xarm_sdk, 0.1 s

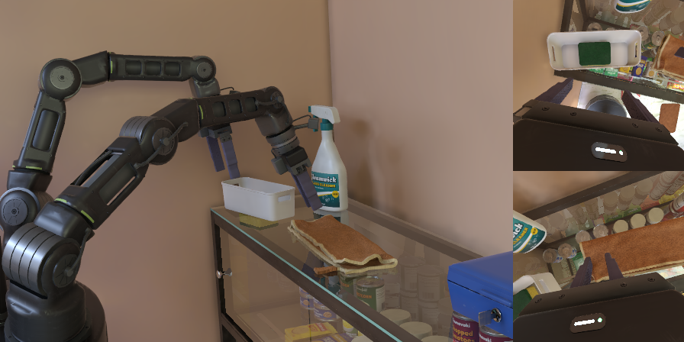R 695 47 69, 38 -4 -93, -10 -100 1, 30. L 558 267 129, 19 0 -98, 1 -100 0, 110. Camera -9 -1569 490, 33 93 -19, 94 -34 -6
right.set_servo_cartesian([695.4, 47.0, 68.5, 179.6, -22.2, -5.4])
right.set_gripper_position(232)
left.set_servo_cartesian([558.4, 267.0, 129.0, 179.8, -10.9, 0.4])
left.set_gripper_position(850)

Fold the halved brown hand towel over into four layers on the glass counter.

right.set_servo_cartesian([703.7, 61.4, 49.6, 180.3, -22.1, -5.6])
left.set_servo_cartesian([558.0, 266.8, 129.2, 179.8, -10.8, 0.4])
